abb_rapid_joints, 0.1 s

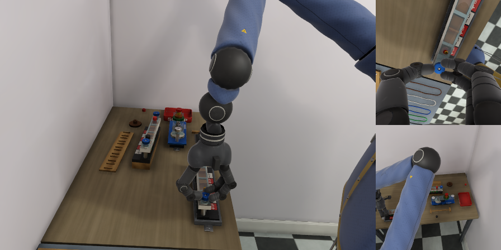R joints 121 3 -115 125 -54 13 -17, 497 124 81, 0 -1 -100, -69 -72 1, 11, tips 0 -19 158, 15 14 160, -15 15 160. Torso joints 590. Base. Camera 265 726 611, 40 -80 -45, -87 -48 8
MoveAbsJ [121.1,2.9,-115.1,124.9,-54.2,13.5,-16.8], vmax, fine, tool0;
g_MoveTo 11.2;
Set_thumb [0.0,-19.0,158.1];
Set_index [15.2,14.0,160.2];
Set_middle [-15.2,15.4,160.3];
Set_torso [590.4];
Set_base [0.0,0.0,0.0];

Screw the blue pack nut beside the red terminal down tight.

MoveAbsJ [119.8,3.7,-113.9,124.8,-56.0,13.2,6.7], vmax, fine, tool0;
g_MoveTo 0.0;
Set_thumb [0.0,-8.8,154.0];
Set_index [15.2,5.0,155.2];
Set_middle [-15.2,3.4,154.3];
